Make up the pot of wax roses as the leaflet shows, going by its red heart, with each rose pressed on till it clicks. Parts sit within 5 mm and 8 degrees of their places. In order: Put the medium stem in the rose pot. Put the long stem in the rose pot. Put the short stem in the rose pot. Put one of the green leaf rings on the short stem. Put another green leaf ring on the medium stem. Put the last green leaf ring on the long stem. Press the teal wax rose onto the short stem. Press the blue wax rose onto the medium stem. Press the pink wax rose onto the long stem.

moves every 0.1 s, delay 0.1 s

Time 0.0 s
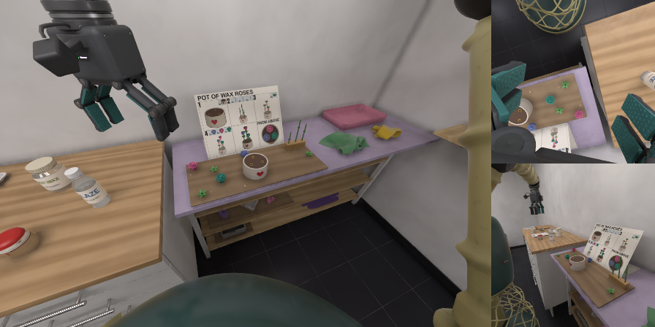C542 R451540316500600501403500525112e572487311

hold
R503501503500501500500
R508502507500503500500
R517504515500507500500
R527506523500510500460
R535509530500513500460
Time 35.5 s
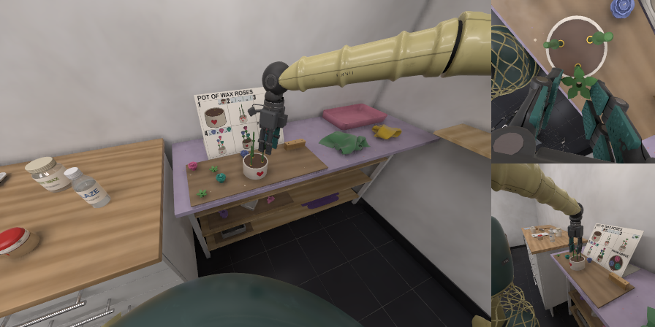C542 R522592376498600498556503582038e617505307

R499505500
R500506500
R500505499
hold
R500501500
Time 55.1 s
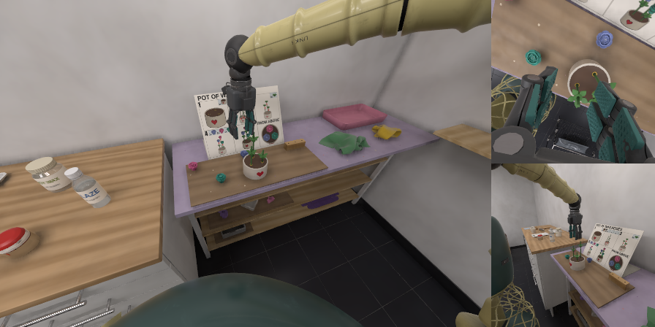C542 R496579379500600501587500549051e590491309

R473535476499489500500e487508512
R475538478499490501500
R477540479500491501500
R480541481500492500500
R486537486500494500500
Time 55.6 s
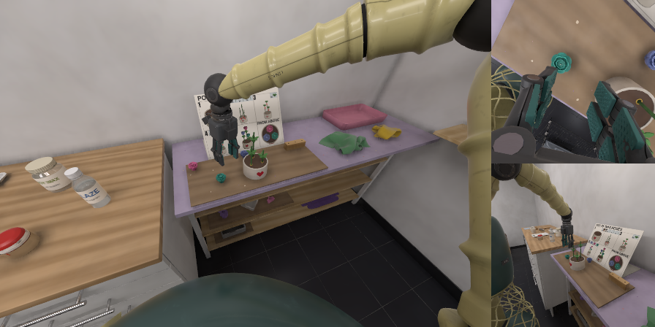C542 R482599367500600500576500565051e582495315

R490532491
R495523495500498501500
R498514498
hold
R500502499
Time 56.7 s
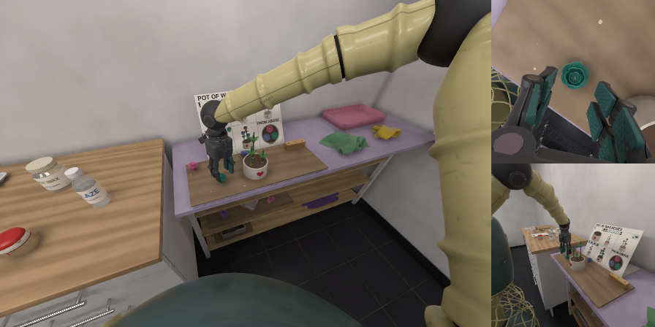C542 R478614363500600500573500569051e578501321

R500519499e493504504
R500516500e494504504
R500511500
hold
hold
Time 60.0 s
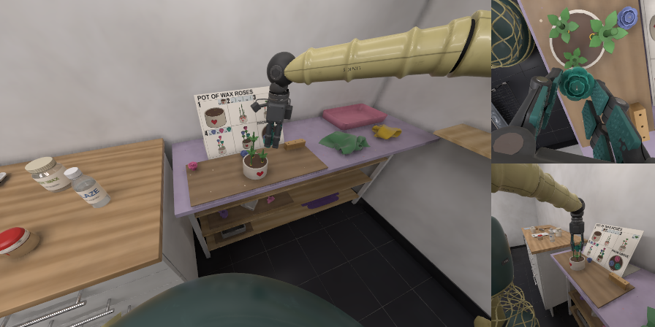C542 R526586378500600500528500596038e621507306

hold
hold
R498500499
R497501499
R495501499
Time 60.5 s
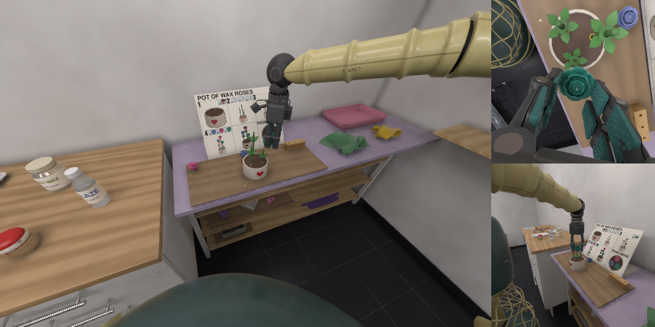C542 R526587378500600500528500596038e621507306

R495502499
R495502499
R495502499
R494501499
R494502499
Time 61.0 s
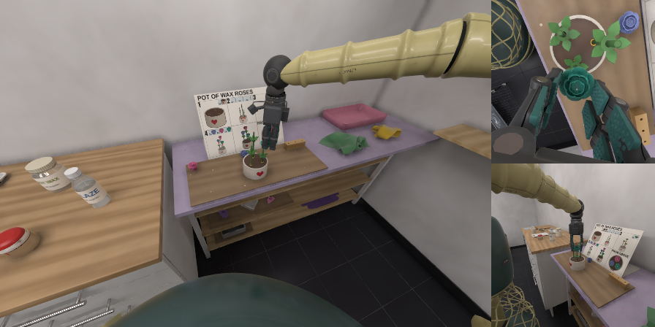C542 R524588378500600500528500596038e619507307

R496502500
R498504500
R500505500
R500505500
R500504500
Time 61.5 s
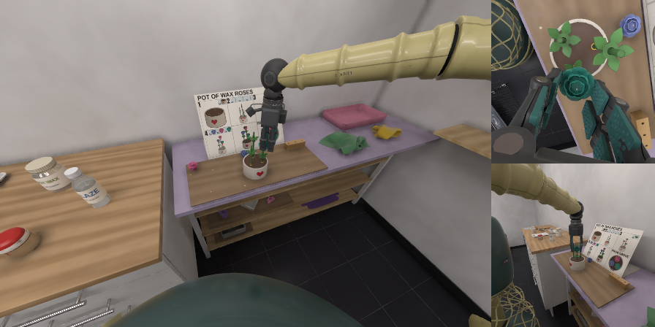C542 R522590378500600500528500596038e618508308

R500505499
R500505499
R500505500
R499506500
R499508500
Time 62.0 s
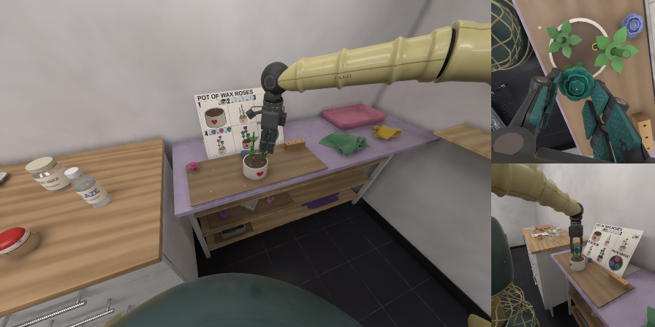C542 R522592378499600500528500596038e618508309

R500510500
R501511500
R500500501500500500500
R500500501500500499500
hold
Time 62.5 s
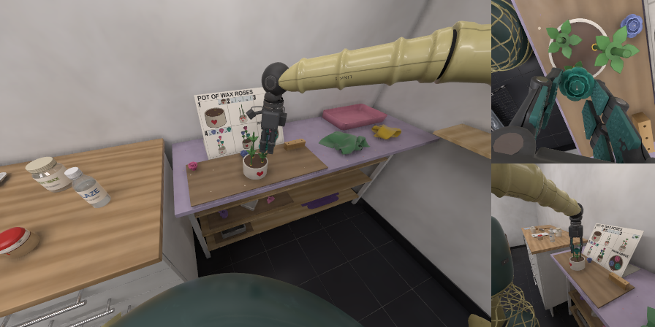C542 R522592378498600500528500596038e619509308

hold
hold
R500501500
R500501500500500499510
hold
hold
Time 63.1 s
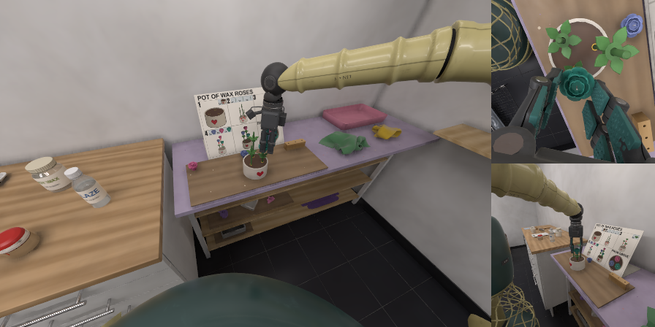C542 R522592378499600500528500596044e618508309

hold
R500498500
R500493500
R500485502500499500500
R502478509500497500500
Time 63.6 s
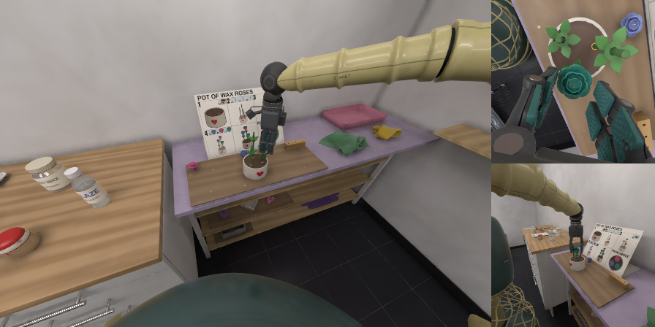C542 R522591378500600500528500596048e618508308

R505475520500495500503
R506480535499491500500
R504488546499487500500
R496498549500484500500
R486506544501482500500
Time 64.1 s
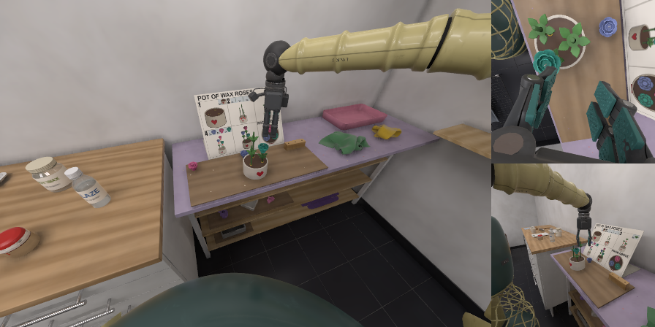C542 R525580391500600499515501599051e615510312

R473515532501482500500
R463522521501482500500
R457527509501483500500
R455531500501486500500
R459535494501489500500
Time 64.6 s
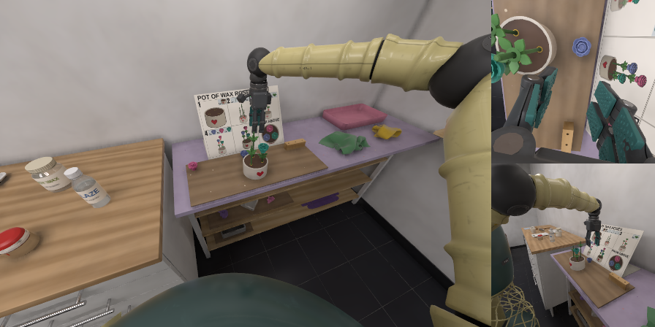C542 R513587407500600499486501599051e600520326

R467538492501492500500
R481538495501495501500
R492534498
R499525499
R500516499500500500500
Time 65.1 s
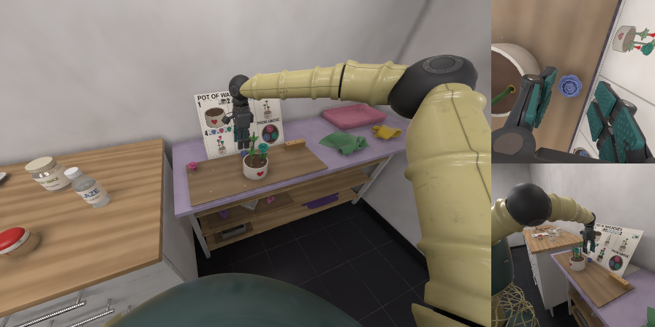C542 R496608404500600500470500595051e592529333

R500506499
hold
hold
hold
R500505500
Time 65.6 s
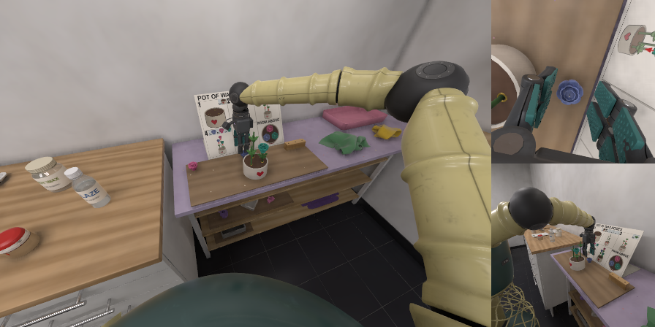C542 R496612404500600500470500595051e592530334

R500510500
R500516499
R500518499
R500516500
R500511500
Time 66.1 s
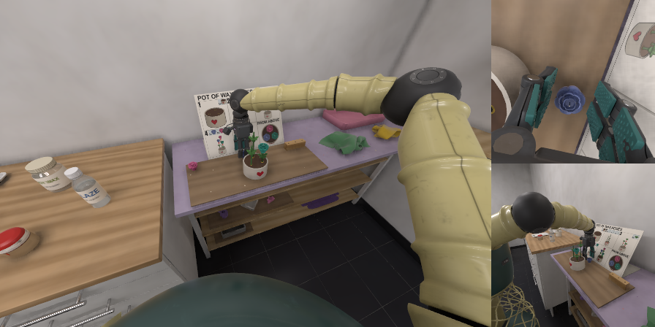C542 R496619404500600500470500595051e592533335

R500506500
hold
hold
R500499500500500500473
hold
hold
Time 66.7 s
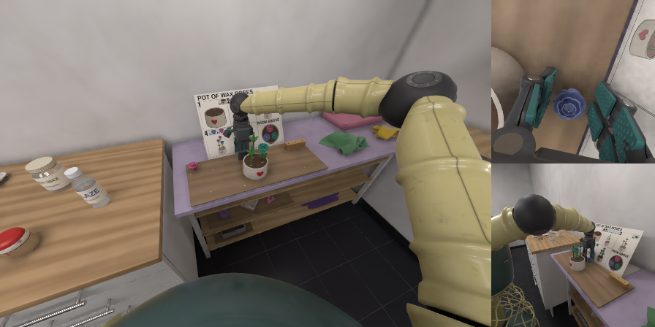C542 R496621404500600500470500595051e592535336

hold
R499499500
R499493500
R500485500
R500472499
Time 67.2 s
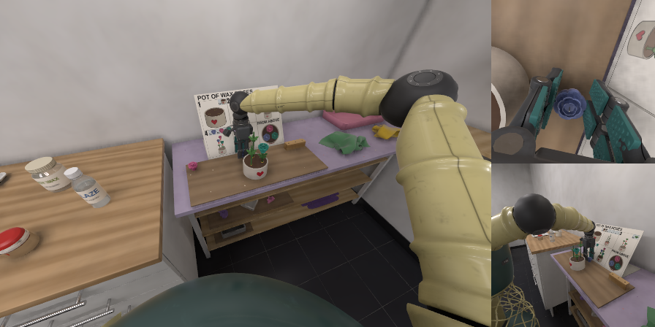C542 R496619404500600500470500595038e592534336

R499461498e499479492
R497453495500498500500e498475490
R495448491500495500500
R493450484500492500500
R492452479500489500500
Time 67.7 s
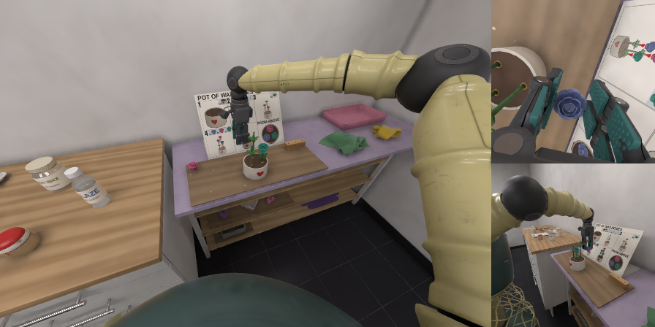C542 R495596401500600500466500594038e592524331

R493458473499486500500
R495462469499484500500
R502471468500482500500
R509479470500481500500
R517489472499481500500
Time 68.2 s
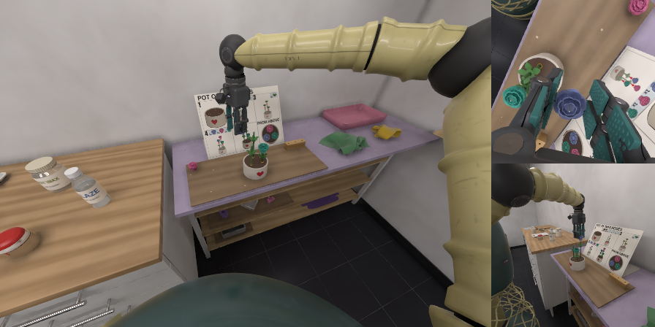C542 R493576386500600501440499580038e596514324

R522496475499482500500
R525505480499485500500
R523510485499487500500
R516513491499492500500
R508511495499496499500
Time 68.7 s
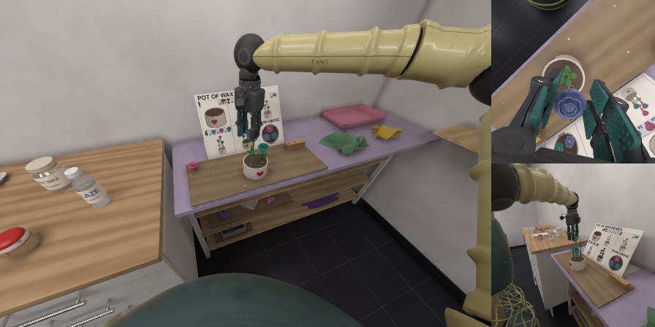C542 R504577375499600500420499560038e611516319

R502507498
hold
hold
hold
R500500499
R499501497
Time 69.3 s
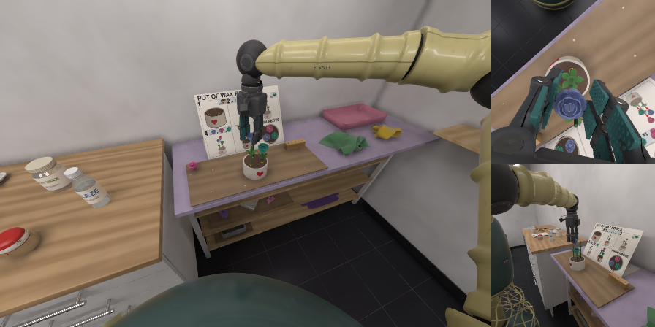C542 R506579374500600500419500559038e613517318

R498502496
R498503496
R498503496
R498503495
R498503496
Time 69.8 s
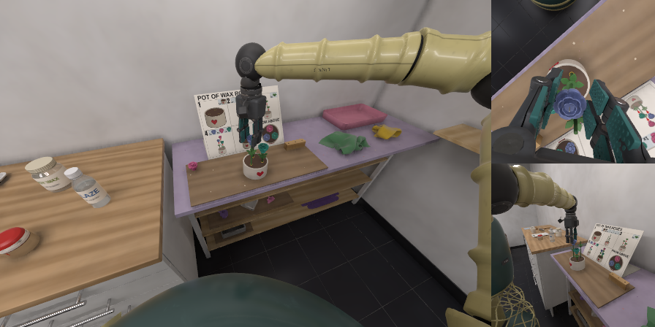C542 R505581372500600500419500559038e613517318

R499504498
R499505500
R500505500
R500505500
R500505500
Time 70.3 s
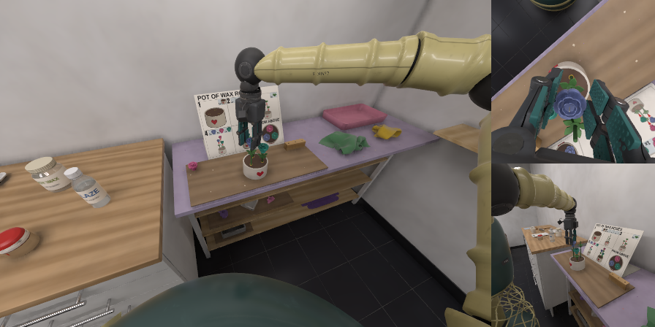C542 R504583371500600500419500559038e613518319

R500505500
R500505500
R499507499
R500509500
R500511500
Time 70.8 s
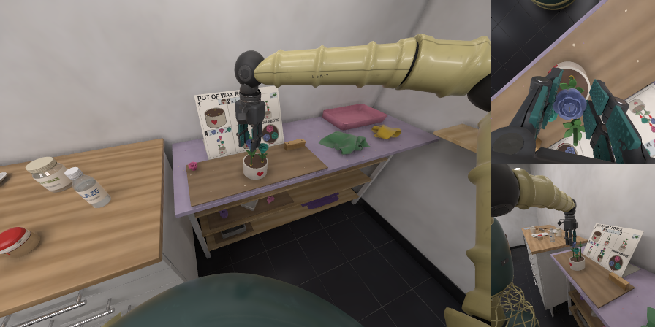C542 R504585372501600500419500559038e613518319

R500512501
R500500501
R500500501
hold
hold
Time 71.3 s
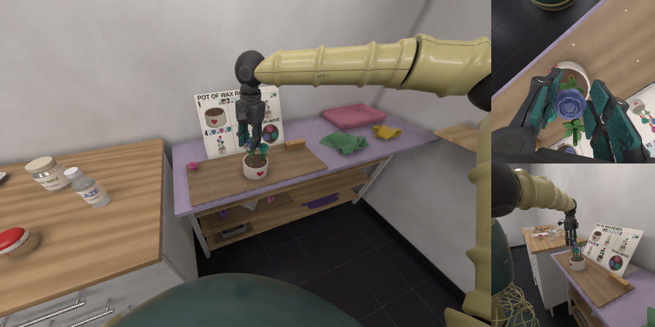C542 R504584372500600500419500559038e613518319

hold
R500501500500500500500
R500501500500500500510
hold
hold
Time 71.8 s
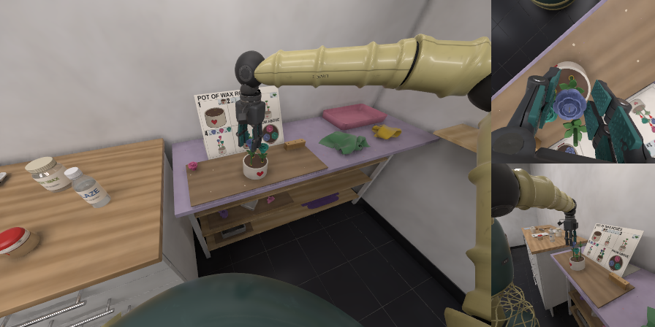C542 R504585372500600500419500559048e613519319

hold
R500496499
R500490499
R497483501
R492477502
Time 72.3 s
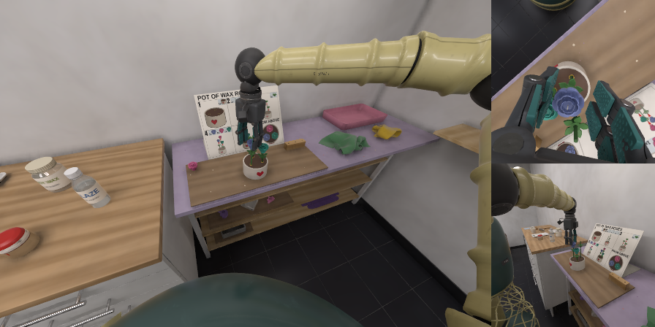C542 R504582371500600500419500559048e613518318

R481479505500500500503
R468486508
R458498510
R454508512
R453515512
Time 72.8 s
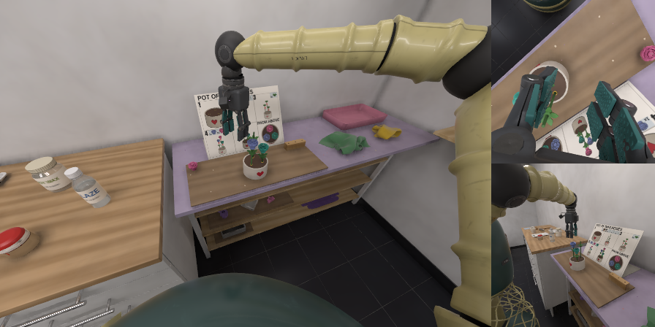C542 R490576375500600500419501559051e601514322

R454519512
R455523511501501501500
R456526511
R458528511
R459531510500500500500
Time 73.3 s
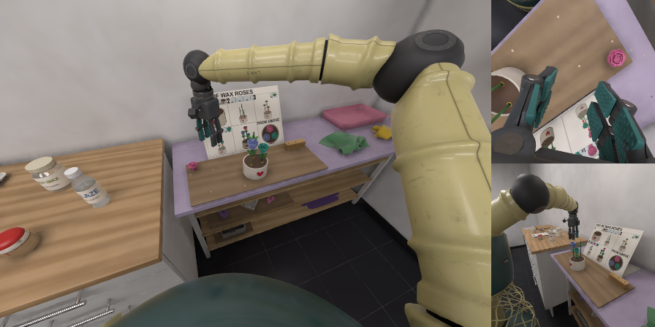C542 R465587382500600500420500560051e578519332

R461534509
R464536509
R471536508
R479533505
R488527503
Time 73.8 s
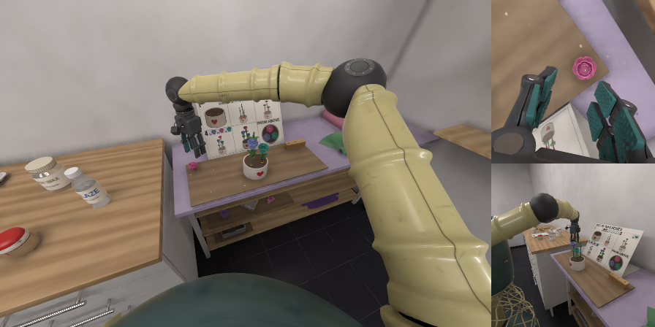C542 R447605386501600499420501559051e558530340

R495518501
R499510501
hold
hold
hold
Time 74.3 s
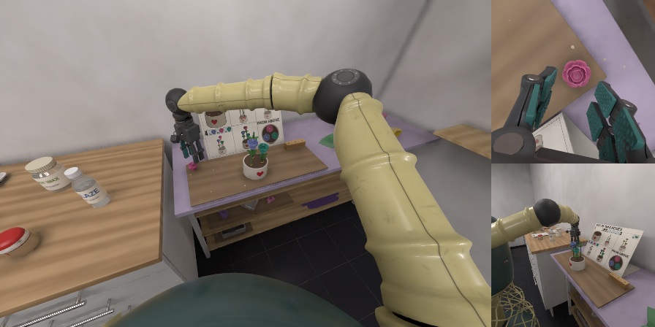C542 R445612387500600500420500559051e555535341

R499505499
R499510499
R499516499
R500519500e498505502
R500517500e499504501
R500511500e500504501
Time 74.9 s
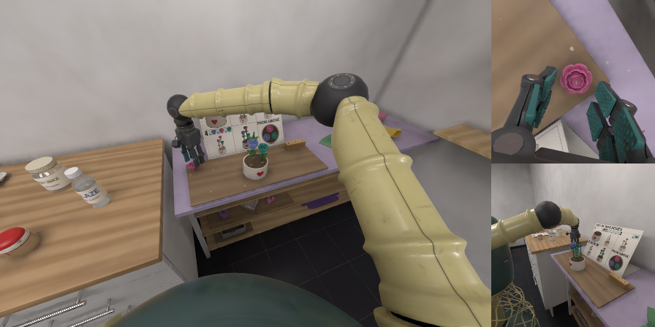C542 R444618387500600500420500559051e554537342

R500506499
hold
hold
R500499500500500500473
hold
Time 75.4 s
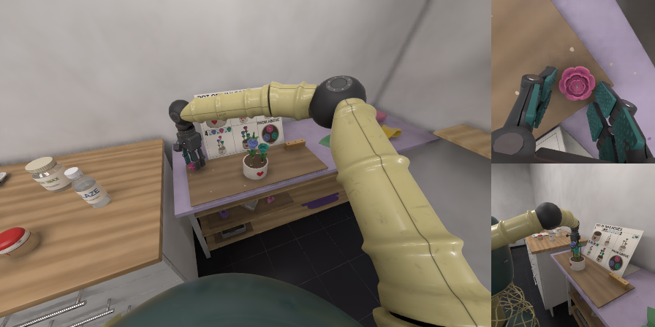C542 R444622387500600500420500559051e554539343

hold
hold
R500499500
R500494500
R502486500
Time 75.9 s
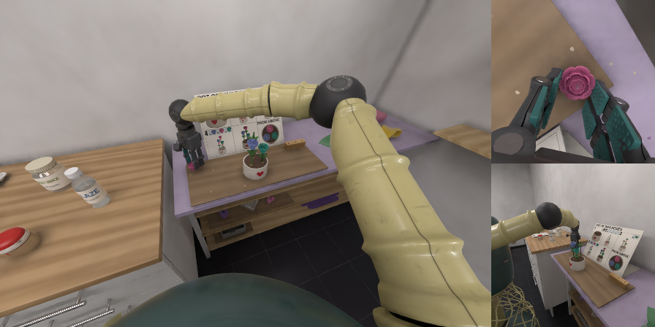C542 R444621387500600500420500559038e554539343

R511475501
R521466502
R531463503
R537463504
R539465505500499500500
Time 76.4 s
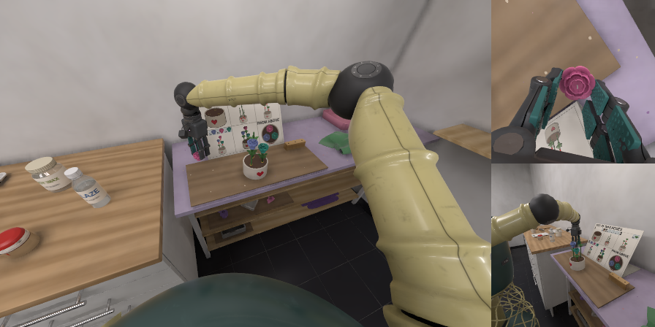C542 R455606388500600500420500560038e562531340

R541465505
R543467504
R543468504499499499500
R544468505
R544469505
